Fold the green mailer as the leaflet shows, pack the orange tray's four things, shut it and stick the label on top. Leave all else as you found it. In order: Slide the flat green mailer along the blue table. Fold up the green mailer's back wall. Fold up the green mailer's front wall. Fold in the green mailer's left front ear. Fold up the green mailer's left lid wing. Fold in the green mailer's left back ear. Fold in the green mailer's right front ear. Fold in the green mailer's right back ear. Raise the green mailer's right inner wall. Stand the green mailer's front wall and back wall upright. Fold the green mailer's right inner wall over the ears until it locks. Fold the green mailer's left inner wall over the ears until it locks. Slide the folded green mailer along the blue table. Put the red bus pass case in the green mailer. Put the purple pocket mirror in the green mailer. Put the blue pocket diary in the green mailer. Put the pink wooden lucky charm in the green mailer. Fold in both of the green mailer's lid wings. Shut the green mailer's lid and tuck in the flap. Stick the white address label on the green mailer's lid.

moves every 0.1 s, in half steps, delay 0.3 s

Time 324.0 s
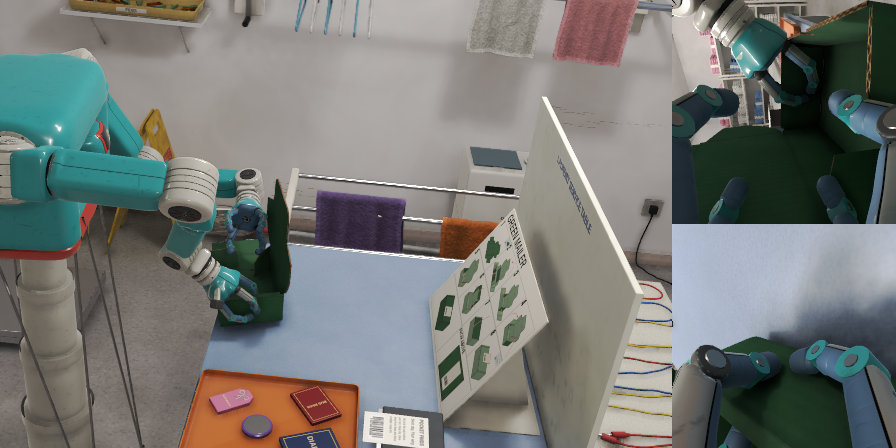C529 R478757623571570506444550566010t500488620i514500620m500511619r487500621e452662576 L469741669504515401430571508070t500541623i542500623m500458623r461500623e396735737

R494506499500508500500 L493468496515518483500t500511503i516500504m500484504r483500504
R490506497500508500500 L494470495522526478500t500515503i521500505m500479505r478500505
R489506499 L496480496518522482500r482500503
hold
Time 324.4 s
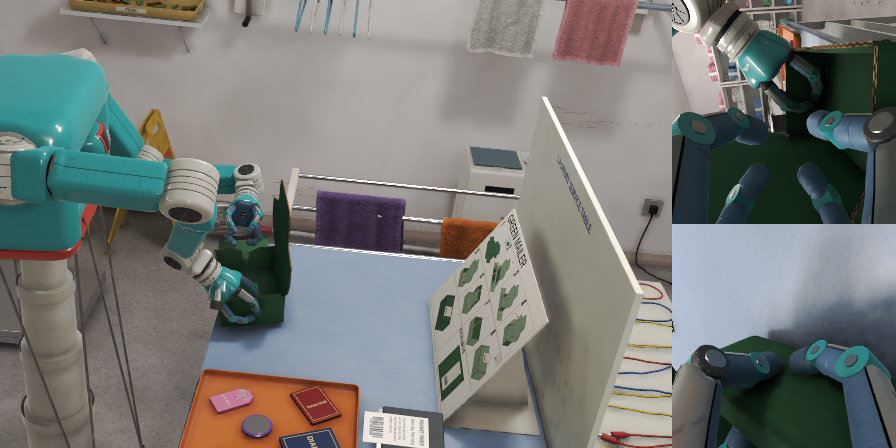C529 R479757622571570504446550568010t500487620i514500620m500511619r488500621e452663576 L467736669499520402436575516045t500532621i526500621m500473620r474500621e399733739

hold
R497496501
hold
R500498500
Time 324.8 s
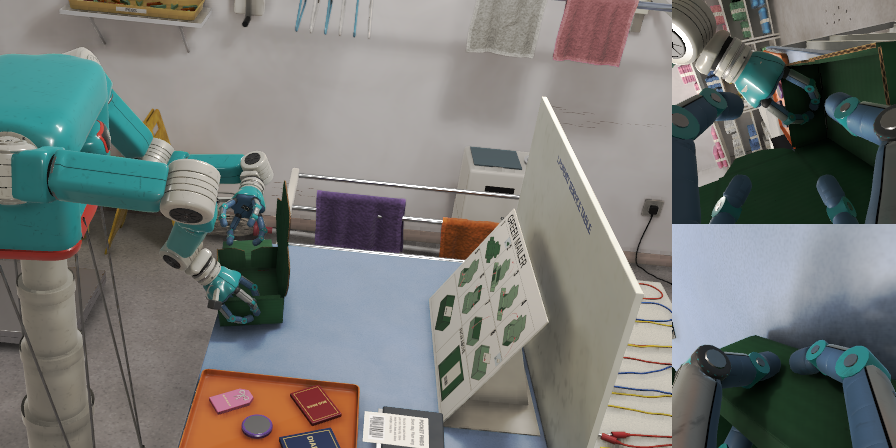C529 R478757622571570503448550569010t500487620i514500620m500511619r488500621e452663577 L467734668491529405444578528072t500543623i543500624m500457623r457500624e403730741

L498496499
hold
R496500500 L498496499501502498500
R489504499498504499500 L498496499505506494500
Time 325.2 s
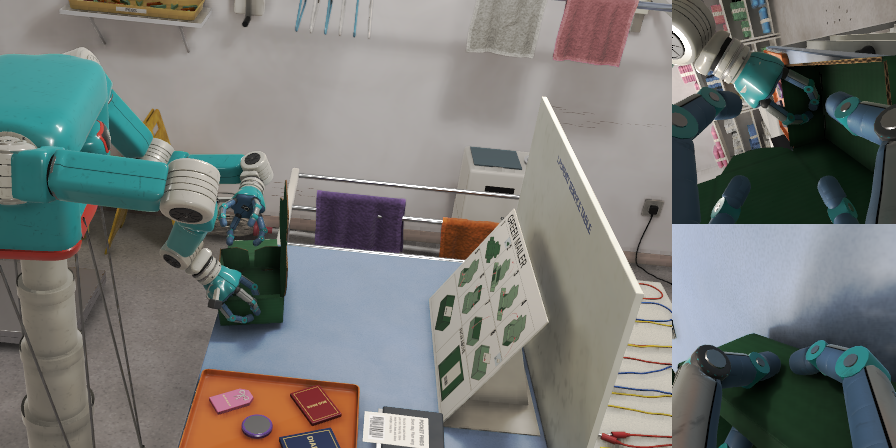C529 R478757622571570503448550569010t500487620i514500620m500511619r488500621e452663576 L467734668491528405444578528073t500543623i543500624m500457623r456500624e403730741

R483508498498506499500 L496494498511510492500
R485508499 L497492496513514488500
R489508499497502501500 L498490495513516487500
R488508496497506501500 L500492491522524480500
